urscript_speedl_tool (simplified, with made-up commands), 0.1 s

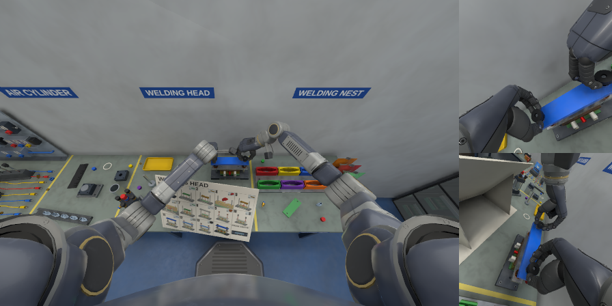R 81 646 429, 1 100 0, -98 1 19, 20, tips 16 30 124, 24 65 125, 6 65 125, -10 42 56, -22 41 52. L -76 647 428, 1 100 -1, 6 -1 -100, 20, tips 14 -30 123, 24 -65 125, 6 -66 124, -10 -41 58, -21 -40 53. Base. Head 0 54. Camera 821, 0 81 58, 100 0 0

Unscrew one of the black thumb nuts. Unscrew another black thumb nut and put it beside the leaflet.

right: speedl(in_tool([-0.005, 0.000, -0.004, -0.04, -0.01, -1.70]), a=5)
right: rq_move(237)
right: set_thumb([0.005, -0.051, 0.010])
right: set_index([0.005, 0.026, 0.005])
right: set_middle([0.000, 0.025, 0.005])
right: set_ring([0.009, 0.001, 0.010])
right: set_little([-0.004, -0.012, 0.011])
left: speedl(in_tool([0.000, 0.000, 0.000, 0.03, 0.03, -1.71]), a=5)
left: rq_move(207)
left: set_thumb([-0.009, 0.054, 0.011])
left: set_index([0.005, -0.026, 0.007])
left: set_middle([0.002, -0.026, 0.006])
left: set_ring([0.001, 0.012, 0.010])
left: set_little([0.000, 0.000, 0.000])
set_base([0.000, 0.000, 0.00])
set_head([0.00, 0.00])
